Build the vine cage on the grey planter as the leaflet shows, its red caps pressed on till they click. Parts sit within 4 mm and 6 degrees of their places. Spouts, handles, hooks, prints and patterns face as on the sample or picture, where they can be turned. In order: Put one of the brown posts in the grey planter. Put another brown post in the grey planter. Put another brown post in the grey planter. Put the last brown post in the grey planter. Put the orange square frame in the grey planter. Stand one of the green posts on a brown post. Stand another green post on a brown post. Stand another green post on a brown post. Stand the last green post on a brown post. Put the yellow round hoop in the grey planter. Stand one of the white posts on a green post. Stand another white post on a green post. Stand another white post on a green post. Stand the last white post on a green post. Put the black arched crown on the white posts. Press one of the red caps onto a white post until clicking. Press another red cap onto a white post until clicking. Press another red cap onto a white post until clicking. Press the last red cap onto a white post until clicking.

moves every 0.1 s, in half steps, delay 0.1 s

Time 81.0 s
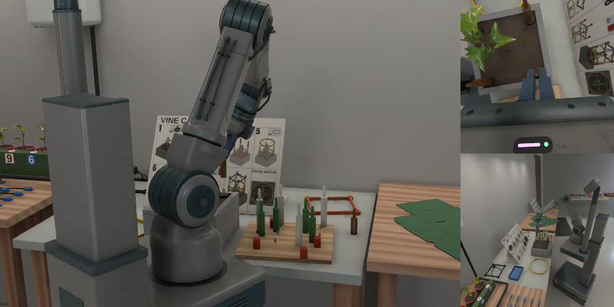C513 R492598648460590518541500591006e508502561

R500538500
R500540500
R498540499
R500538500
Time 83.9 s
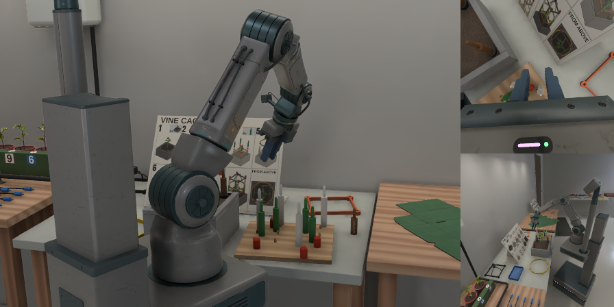C513 R527603659469589532573501569024e520511566

R625556544502546501500
R625558544502546501500
R623562543503546499500
R620562544503548499500
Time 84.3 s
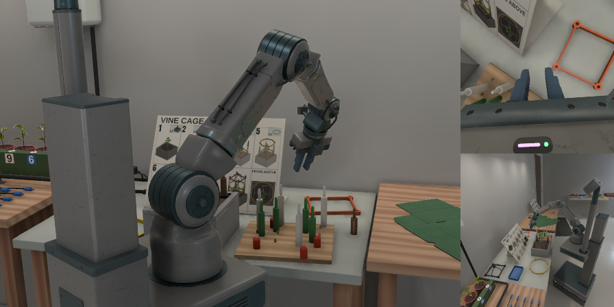C513 R553615667480589541591501542024e529522573

R618564544503548499500
R618566544503546499500
R612568542503540499500
R604568539503532499500
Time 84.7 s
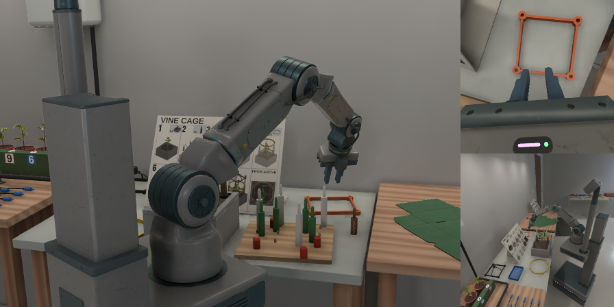C513 R577627676494588546599501511024e535538582

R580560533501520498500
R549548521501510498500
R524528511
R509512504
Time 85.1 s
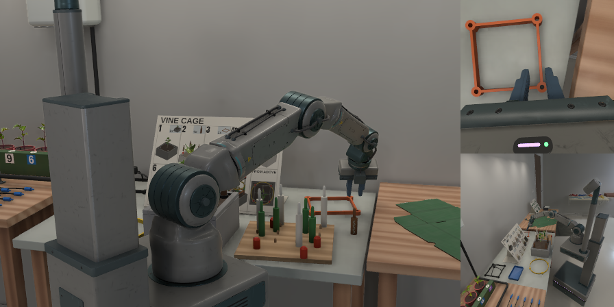C513 R594640682502588547600500495024e540558590

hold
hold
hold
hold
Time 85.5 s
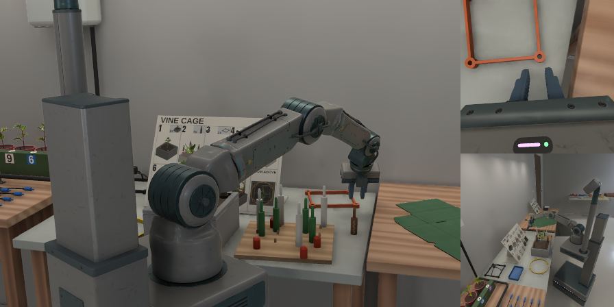C513 R595641682502588548600500495024e540561590

R488500507
R473498515
R446496529
R427496540
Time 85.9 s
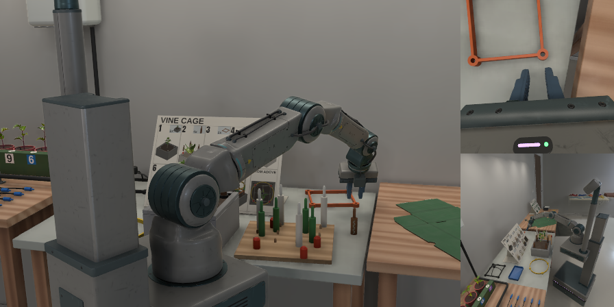C513 R593641684502588548600500495024e539560591

R407496551
R400496555
R401496553500498500500
R414500548
